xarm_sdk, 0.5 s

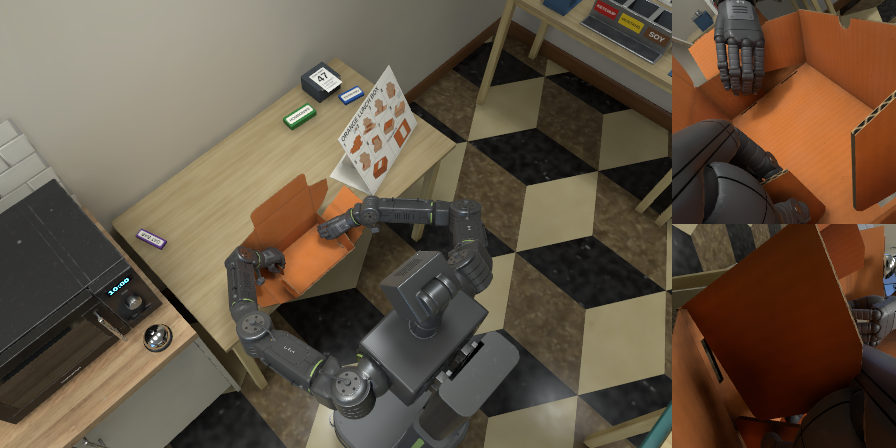R 555 -176 815, 62 -1 -79, 2 100 0, 14, tips 13 31 101, 18 56 104, 3 60 104, -11 64 102, -23 66 92. L 569 42 816, -12 -4 -99, 2 100 -5, 0, tips 16 -34 103, 18 -43 105, 3 -40 104, -10 -37 100, -21 -39 91. Base. Camera -106 399 2437, 36 -33 -87, -70 -71 -2
right.set_servo_cartesian([555.0, -176.4, 815.0, 179.7, 38.3, 178.8])
right.set_gripper_position(153)
right.move_thumb(13.5, 30.5, 101.5)
right.move_index(17.5, 55.5, 104.3)
right.move_middle(3.2, 59.7, 104.5)
right.move_ring(-10.8, 64.1, 101.7)
right.move_little(-22.8, 66.2, 92.1)
left.set_servo_cartesian([568.7, 42.3, 816.4, -177.4, -6.6, 178.7])
left.set_gripper_position(0)
left.move_thumb(16.3, -34.0, 103.4)
left.move_index(17.6, -43.5, 104.8)
left.move_middle(2.7, -39.5, 104.0)
left.move_ring(-10.1, -37.0, 99.6)
left.move_little(-20.7, -38.8, 90.5)
base.move(0.0, 0.0, 0.0)

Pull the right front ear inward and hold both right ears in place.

right.set_servo_cartesian([572.5, -164.8, 798.6, 179.9, 38.3, 178.8])
right.set_gripper_position(390)
right.move_thumb(12.1, 11.0, 105.1)
right.move_index(17.5, 60.6, 105.2)
right.move_middle(3.2, 61.6, 105.2)
right.move_ring(-10.8, 61.1, 101.7)
right.move_little(-22.8, 63.2, 92.1)
left.set_servo_cartesian([566.2, 42.4, 804.3, -178.0, -9.1, 178.9])
left.set_gripper_position(4)
left.move_thumb(20.1, -70.0, 78.5)
left.move_index(15.4, -20.9, 91.8)
left.move_middle(4.8, -29.8, 98.7)
left.move_ring(-9.9, -36.2, 99.1)
left.move_little(-23.0, -39.2, 90.8)
